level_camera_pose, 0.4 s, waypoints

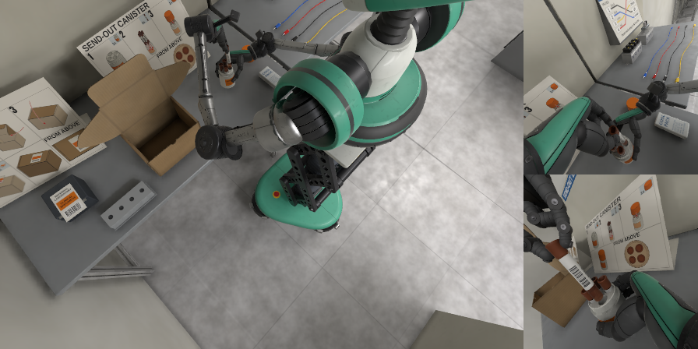R -128 904 735, -40 34 -85, -91 -2 42, 52, tips 16 12 124, 21 78 125, 3 79 126, -13 79 122, -27 74 109. L -113 763 747, 28 96 1, 16 -3 -99, 4, tips 15 -33 124, 16 -60 125, 7 -45 63, -10 -43 56, -22 -42 51. Base. Camera 1846, 2 94 33, 100 -2 0
R468726434460534415409498542052t500500500i500500500m500500500r500500500l500500500 L472691437528596501516497401004t500500500i500500500m500500500r500500500l500500500 B500500500

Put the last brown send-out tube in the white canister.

R468726434459534415410499543037t499535492i499482496m500486497r500495499l500499500 L472693437528596501517496402000t503481493i503520492l501501500
